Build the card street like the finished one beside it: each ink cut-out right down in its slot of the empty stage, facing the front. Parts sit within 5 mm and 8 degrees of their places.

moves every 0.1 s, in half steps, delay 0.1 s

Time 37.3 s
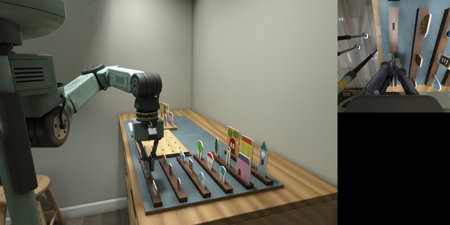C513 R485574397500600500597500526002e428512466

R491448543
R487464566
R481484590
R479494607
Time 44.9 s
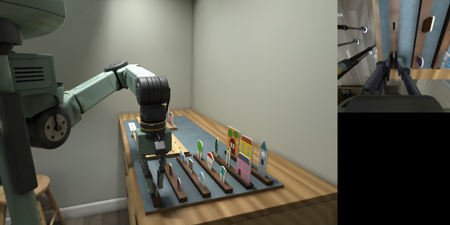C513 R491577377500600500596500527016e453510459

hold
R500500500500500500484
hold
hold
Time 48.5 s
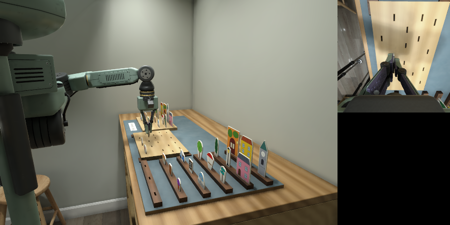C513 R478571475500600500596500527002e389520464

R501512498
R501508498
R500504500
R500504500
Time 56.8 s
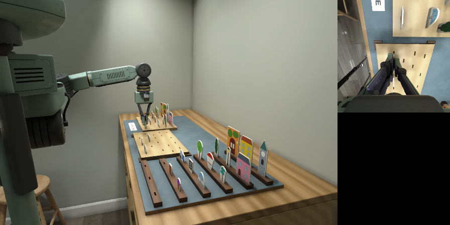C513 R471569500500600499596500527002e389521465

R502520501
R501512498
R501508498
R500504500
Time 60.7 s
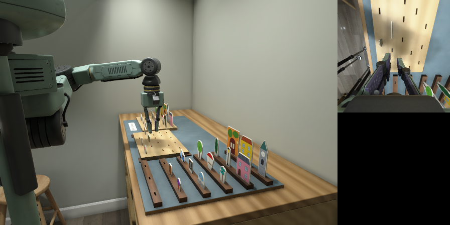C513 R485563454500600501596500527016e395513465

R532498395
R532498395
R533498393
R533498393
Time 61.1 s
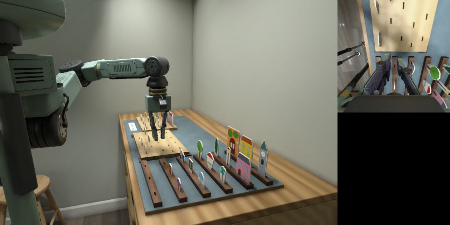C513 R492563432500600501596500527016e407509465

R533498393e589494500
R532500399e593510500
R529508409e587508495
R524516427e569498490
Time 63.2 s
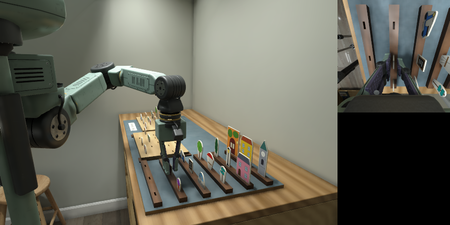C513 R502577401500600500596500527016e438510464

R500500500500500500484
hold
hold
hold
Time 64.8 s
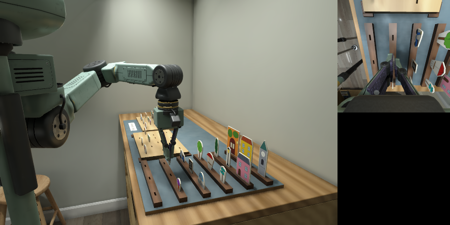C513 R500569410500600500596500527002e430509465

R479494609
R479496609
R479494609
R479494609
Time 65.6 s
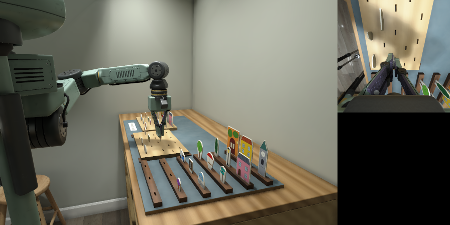C513 R491567456500600499596500527002e403517467

R486512576
R492520548
R497526523
R501522507
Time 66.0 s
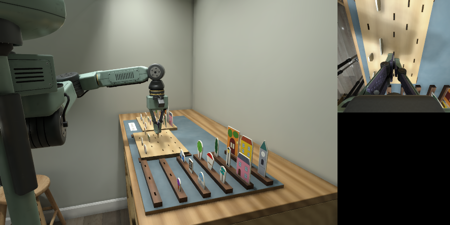C513 R489570470500600500596500527002e399520467

R502516501
R500510500
R501508498
R500506500
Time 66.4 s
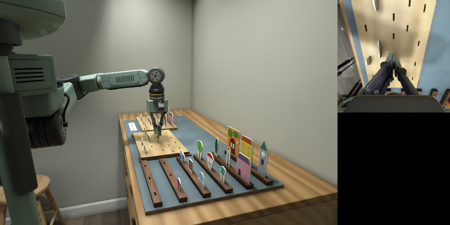C513 R489573471500600500596500527002e399522467

hold
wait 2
R499502497
R499506497
R499510497
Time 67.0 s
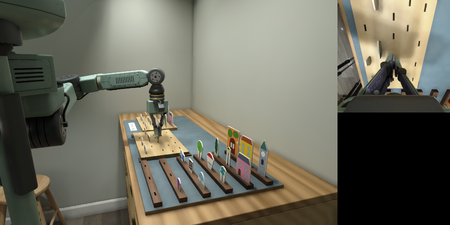C513 R489574471500600500596500527002e399522467

R500512500
R500514500
R500516500
R500518500
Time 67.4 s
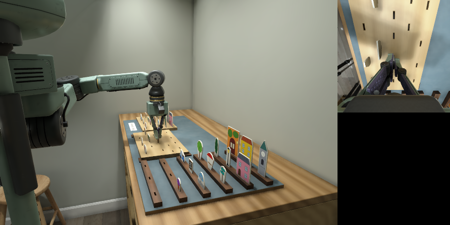C513 R489575470500600500596500527002e399523468

R500514500
R500510500
hold
hold
R500506500499500502510
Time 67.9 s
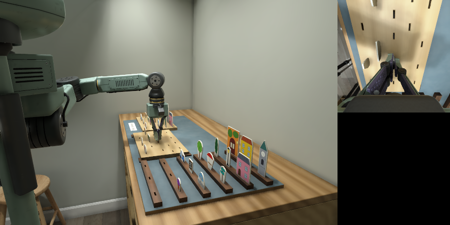C513 R488577470500600500596500527002e398524468

R500502500
hold
hold
hold
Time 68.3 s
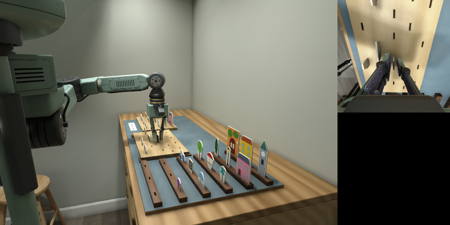C513 R488578470499600500596501527016e399524468

R500496500
R500484500
R501470498
R502450492
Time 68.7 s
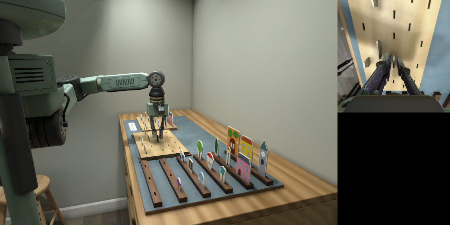C513 R488575470500600500596500527016e399523468

R504438480
R509444457
R513462434
R517484414
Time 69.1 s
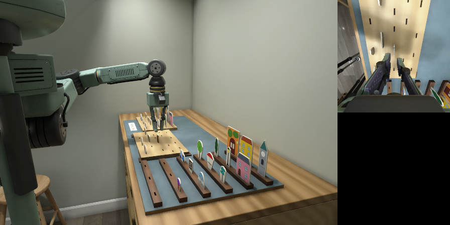C513 R490564464500600500596500527016e400517467

R520496400498502499500
R522502392
R523502390
R523504390
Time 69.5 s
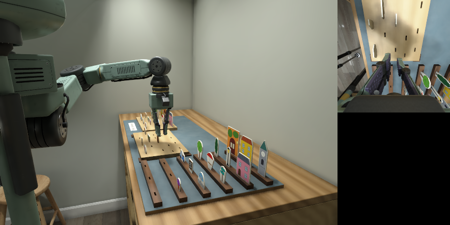C513 R494563443500600500597500526016e406513467

R521504393
R522502392
R523502390
R522502392
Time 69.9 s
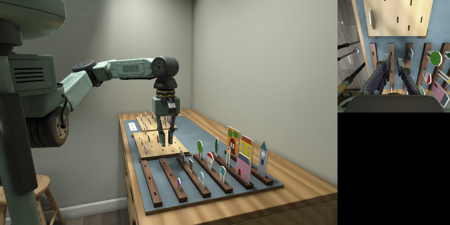C513 R499564420500600500597500526016e419509466

R522504392e592496486
R521504393e600512484
R521504393e597504476
R519506406e586494467
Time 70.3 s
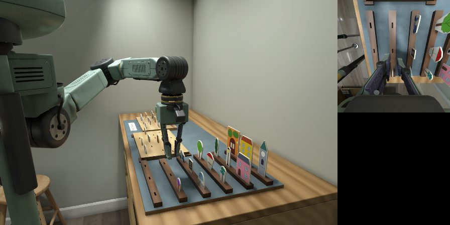C513 R504564397500600500597500526016e439507463

R516510420e577508471
R512518445e561530483
R508522468e541532492
R503518486
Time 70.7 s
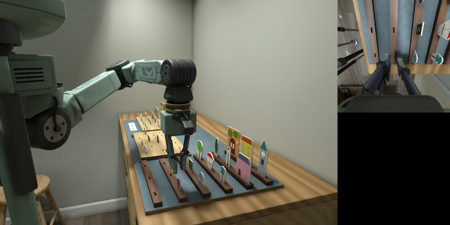C513 R507567383500600500597500526016e456508457

R501516494
R500512500
hold
R500502500
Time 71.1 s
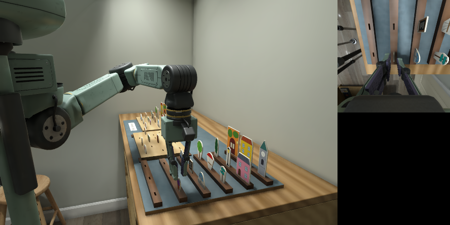C513 R507570381500600500597500526016e458511457

hold
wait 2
R499516502
R501530503
R502536501
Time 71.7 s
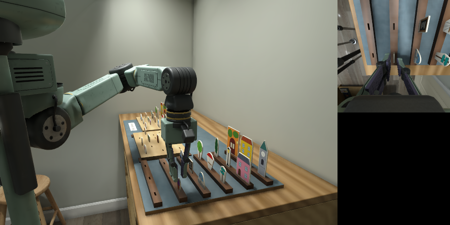C513 R507572381500600500597500526016e458512457

R500532500
R500520500
R500506500
hold
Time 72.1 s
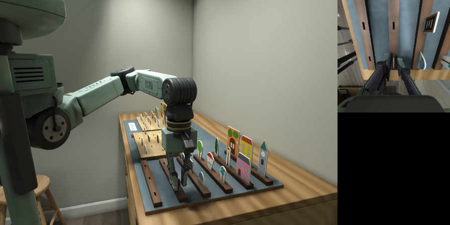C513 R507578381500600500597500526016e459514458

R500500500500500500484
hold
hold
hold
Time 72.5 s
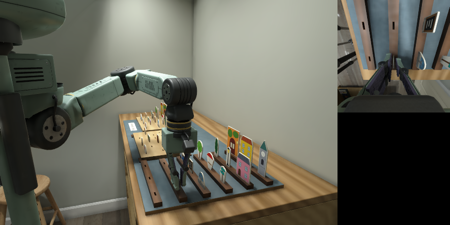C513 R507578381500600499597500526006e459515458

hold
hold
hold
hold
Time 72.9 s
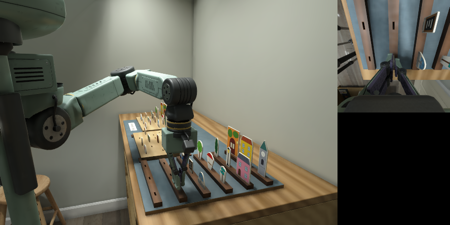C513 R507578381500600499597500526002e459515458

R500498500
R500488500
R499476502
R495466513
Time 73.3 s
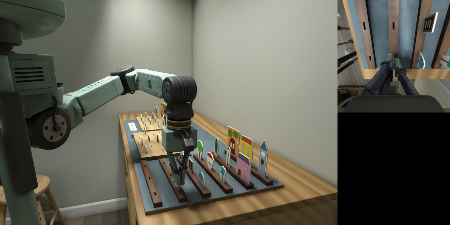C513 R507576381500600499597500526002e459514458

R490464531
R483472561500498500500
R474484586
R467492598
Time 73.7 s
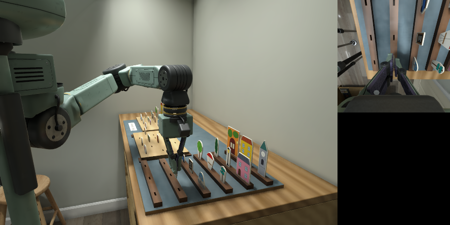C513 R505570390500600499596500527002e451512461

R467494603502500501500
R467494607
R468496605
R468496605
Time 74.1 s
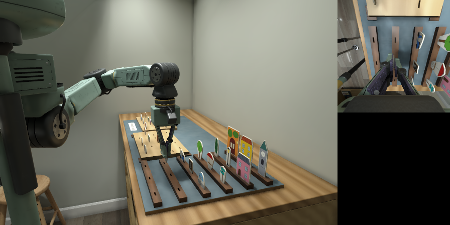C513 R497568412500600499596500526002e429517468

R468496605
R467496603e415504497
R466496604e417486489
R465496606e424494489
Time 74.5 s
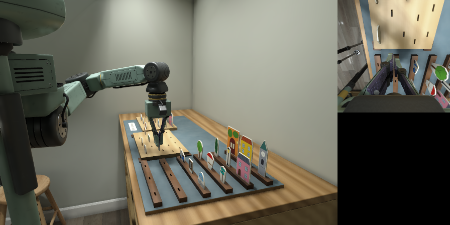C513 R490567434500600499596500526002e410521469

R467496603e439506490
R473504588
R480512571
R487520545
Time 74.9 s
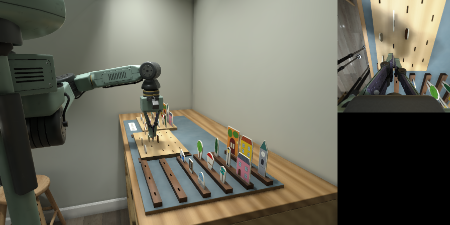C513 R484567454500600499596500527002e396521467

R493526521
R499522506
R502516501
R500510500
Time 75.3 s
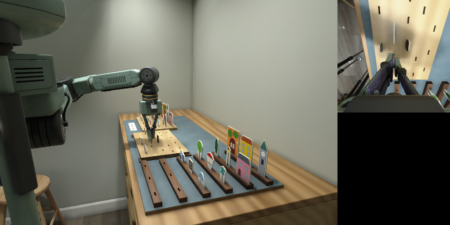C513 R482572459500600500596500527002e393524466

R500508500
R500506500
hold
hold
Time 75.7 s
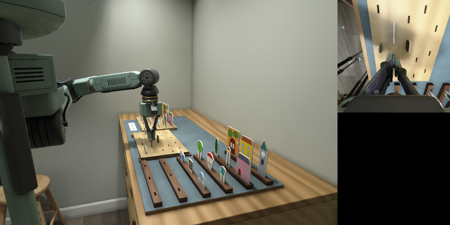C513 R482574459500600500596500527002e393525466

hold
R500502500
R500506500
R501510498
R501512498
R500514500
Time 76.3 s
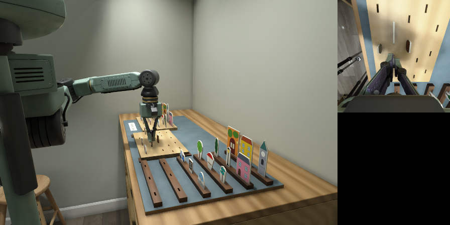C513 R482575459500600500596500527002e393526467

R500516500
R500520500
R500516500
hold
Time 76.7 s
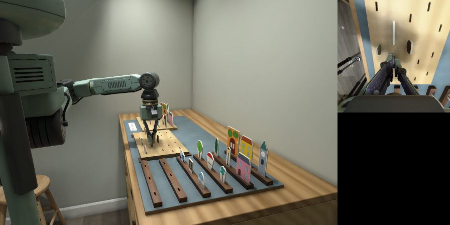C513 R482577459500600500596500527002e393527467

hold
R501506498500500500510
R501502498
hold
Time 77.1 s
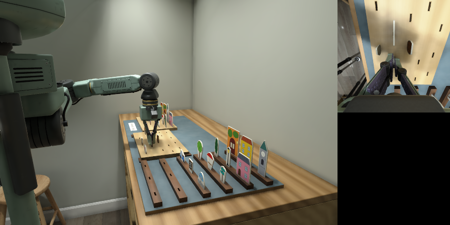C513 R482578459500600500596500527006e393527467

hold
hold
R499496502
R500484500
